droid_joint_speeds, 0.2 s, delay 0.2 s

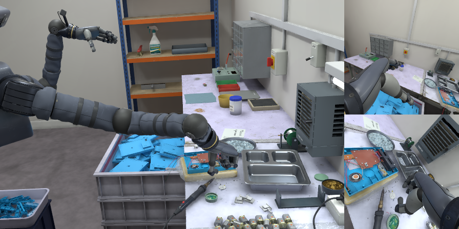R joints 63 24 79 69 -23 -90 -72, 471 -688 808, 1 1 -100, 98 -21 1, 17, tips 16 25 106, 17 69 107, 6 43 73, -10 41 65, -21 39 59. L joints 66 15 -21 113 50 -88 66, 538 6 1171, 15 -78 -61, -96 5 -29, 96, tips 15 12 123, 21 -106 124, 4 -106 125, -13 -107 122, -28 -104 102. Torso joints 582. Camera -314 -1327 1369, 64 70 -33, 72 -69 -7

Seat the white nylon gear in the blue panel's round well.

[0.00, 0.00, 0.00, -0.01, 0.00, 0.00, 0.00, 0.80, -0.004, -0.049, 0.014, -0.012, 0.067, 0.024, 0.000, 0.003, 0.015, 0.000, 0.000, 0.017, -0.003, -0.005, 0.012, 0.00, 0.00, 0.00, 0.00, 0.00, 0.00, 0.00, 0.00, 0.000, 0.000, 0.000, 0.000, 0.000, 0.000, 0.000, 0.000, 0.000, 0.000, 0.000, 0.000, 0.000, 0.000, 0.000, 0.000]
